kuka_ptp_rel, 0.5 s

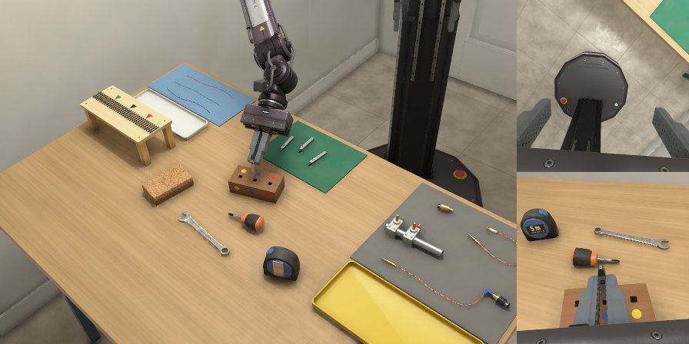R joints 13 73 -50 102 12 -34 81, 569 -425 896, 84 -20 -51, -24 -97 0, 7. L joints 138 2 -108 118 -51 35 -149, 302 -60 1090, 0 0 -100, 0 -100 0, 110. Torso joints 778. Camera 1491 -194 1755, -70 -17 -69, -16 98 -8

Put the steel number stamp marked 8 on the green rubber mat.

R: PTP_REL {A1 2.85, A2 0.38, A3 4.99, A4 3.89, A5 -21.47, A6 -5.19, A7 12.30}
R: GRIP(0.1)
L: PTP_REL {A1 0.00, A2 0.04, A3 0.00, A4 0.05, A5 0.00, A6 -0.02, A7 0.00}
